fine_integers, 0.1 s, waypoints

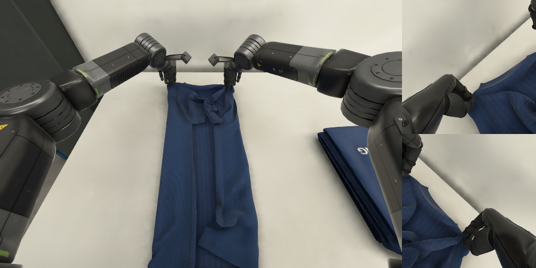R 742 -113 49, 8 0 -100, 99 12 8, 1, tips 16 33 125, 22 48 125, 5 48 126, -13 47 121, -27 49 109. L 754 119 50, 8 -1 -100, -99 12 -8, 0, tips 14 -43 123, 20 -49 125, 2 -49 126, -13 -47 122, -28 -49 109. Base. Head 0 43. Camera 153 0 466, 61 0 -79, 0 -100 0
74191,-11258,4943,20432,23123,820,64,1559,3255,12451,2233,4823,12502,456,4814,12598,-1288,4700,12135,-2710,4920,10945,75423,11883,4961,-20533,23055,-842,0,1403,-4326,12279,2023,-4925,12525,169,-4871,12636,-1277,-4675,12203,-2805,-4891,10945,0,0,0,-11,7529

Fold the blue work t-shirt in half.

74191,-11258,4943,20428,23125,822,0,1822,6435,11121,1851,3175,11693,453,3889,12120,-1276,4758,12160,-2745,4959,10942,75223,11883,5161,-20537,23055,-842,53,1862,-6812,11046,1941,-3306,11783,472,-3954,12156,-1276,-4670,12201,-2755,-4941,10943,-32,-6,0,-11,7690
